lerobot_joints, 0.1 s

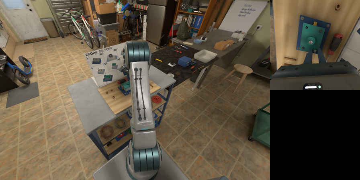R joints 32 38 3 84 -3 58 -136, 567 -288 77, 0 -1 -100, 95 32 0, 19. Torso joints 529. Base. Camera -12 101 643, 56 -43 -70, -61 -79 0
{"j1.pos": 31.6, "j2.pos": 38.3, "j3.pos": 3.2, "j4.pos": 83.6, "j5.pos": -2.8, "j6.pos": 57.9, "j7.pos": -136.1, "grip.pos": 17, "t1.pos": 528.5, "forward.pos": 0.0, "left.pos": 0.0, "turn_left.pos": 0.0}

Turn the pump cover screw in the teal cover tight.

{"j1.pos": 31.7, "j2.pos": 38.3, "j3.pos": 3.4, "j4.pos": 83.6, "j5.pos": -2.9, "j6.pos": 57.9, "j7.pos": -136.7, "grip.pos": 17, "t1.pos": 528.5, "forward.pos": 0.0, "left.pos": 0.0, "turn_left.pos": 0.0}
